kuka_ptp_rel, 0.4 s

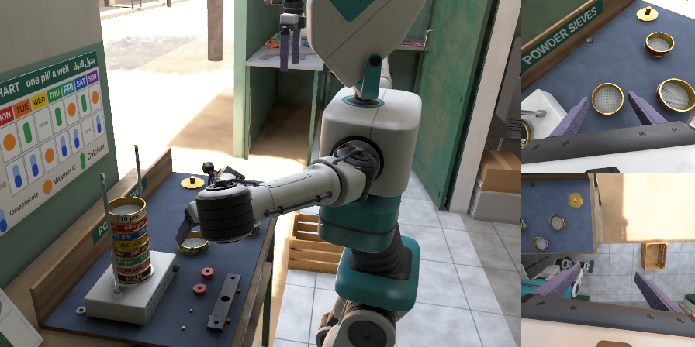R joints 166 52 -138 80 126 -115 17, 373 -415 1279, 0 0 -100, 0 -100 0, 128. L joints 100 62 -118 134 50 -50 56, 444 165 928, 49 -29 -82, -51 -86 0, 92. Torso joints 386. Base. Camera -41 1078 1596, 29 -86 -43, -94 -33 3

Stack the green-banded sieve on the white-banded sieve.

R: PTP_REL {A1 -0.06, A2 -0.02, A3 0.00, A4 -0.06, A5 -0.01, A6 0.02, A7 -0.05}
L: PTP_REL {A1 -2.80, A2 -2.08, A3 0.02, A4 -2.69, A5 -2.55, A6 1.41, A7 1.15}
L: GRIP(100.5)
